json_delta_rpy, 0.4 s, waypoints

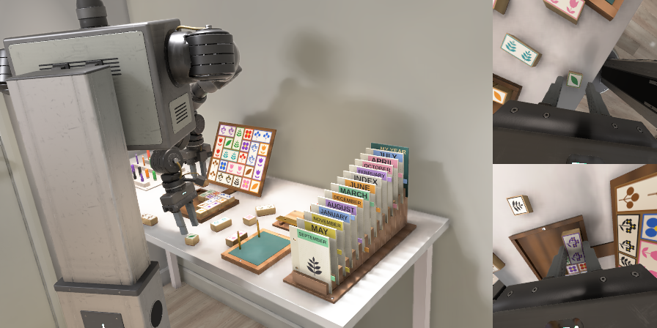R 539 3 875, 0 0 -100, 84 -54 0, 30. L 201 -78 858, -5 -19 -98, -97 26 0, 44. Base. Camera -890 -581 1452, 91 25 -33, 23 -97 -11

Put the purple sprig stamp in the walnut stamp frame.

{"right": {"position": {"x": 2.9, "y": 4.5, "z": -11.4}, "rotation": {"roll": 0.0, "pitch": 0.1, "yaw": 2.5}, "grip": 0.20}, "left": {"position": {"x": 0.3, "y": -0.7, "z": 0.2}, "rotation": {"roll": 0.1, "pitch": 0.0, "yaw": 0.1}}}
